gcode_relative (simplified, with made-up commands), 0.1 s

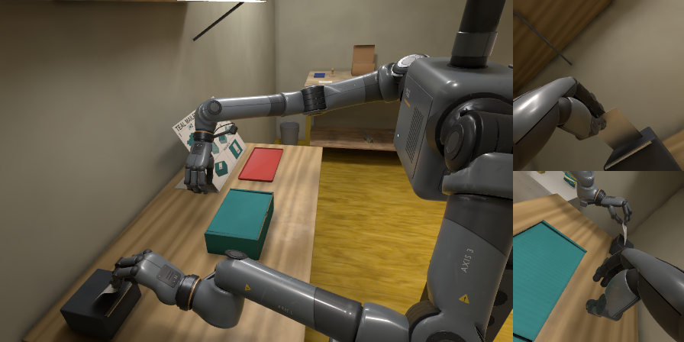R 668 -33 1026, 0 0 -100, 6 100 0, 34, tips 17 22 123, 26 72 124, 6 72 124, -15 73 121. L 698 335 1030, 90 0 -44, -44 2 -90, 0, tips 17 -41 122, 24 -53 124, 6 -56 124, -13 -52 120. Base. Camera 317 685 1506, 22 -85 -49, -97 -22 -4

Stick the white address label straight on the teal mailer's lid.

T1 G91 G1 X0.0 Y0.0 Z0.0 A0.0 B0.0 C0.0 S34.4
T2 G91 G1 X-6.5 Y-10.5 Z5.5
